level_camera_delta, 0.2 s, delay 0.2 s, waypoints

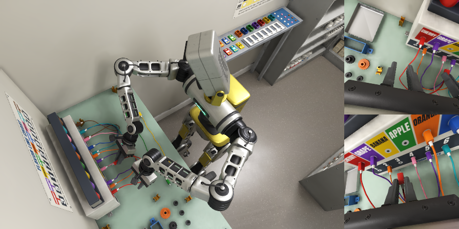R -215 1140 357, -43 74 -52, -54 26 80, 14. L -103 1075 230, -33 90 -29, -67 0 75, 25. Base. Camera 1277, 4 88 48, 100 -5 0

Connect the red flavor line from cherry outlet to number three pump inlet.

R478559469502506501486 L598503492498475500500 B500500500
